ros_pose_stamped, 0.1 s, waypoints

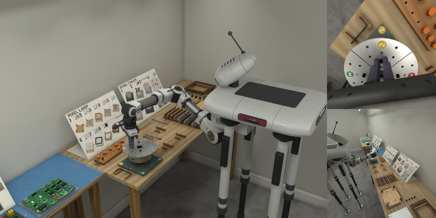R 644 269 985, 0 0 -100, 86 -51 0, 9. Base. Camera -488 1559 2063, 51 -73 -45, -82 -57 -2
pose: {position: {x: 0.6441, y: 0.2691, z: 0.9853}, orientation: {x: 0.870, y: 0.493, z: 0.000, w: 0.000}}
gripper: {position: 0.0088}
base: {forward: 0.0000, left: 0.0000, turn_left: 0.000}

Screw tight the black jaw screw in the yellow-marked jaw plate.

pose: {position: {x: 0.6448, y: 0.2699, z: 0.9857}, orientation: {x: 0.971, y: 0.238, z: 0.000, w: 0.000}}
gripper: {position: 0.0005}
base: {forward: -0.0002, left: 0.0003, turn_left: 0.000}
